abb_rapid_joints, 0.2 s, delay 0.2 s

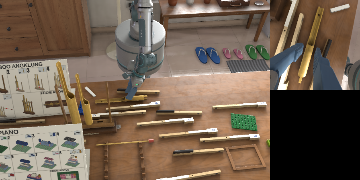R joints 14 33 117 -40 36 -59, 477 -206 790, -8 -37 -93, -98 19 0, 36. Torso joints 82. Base. Camera 1542 -446 1959, -66 17 -73, 26 96 -1
MoveAbsJ [13.8,33.3,116.8,-40.1,35.8,-58.8], vmax, fine, tool0;
g_MoveTo 36.3;
Set_torso [82.4];
Set_base [0.0,0.0,0.0];

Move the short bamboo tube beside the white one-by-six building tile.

MoveAbsJ [13.9,35.4,116.1,-41.3,34.7,-57.4], vmax, fine, tool0;
g_MoveTo 33.3;
Set_base [-0.1,0.1,0.0];
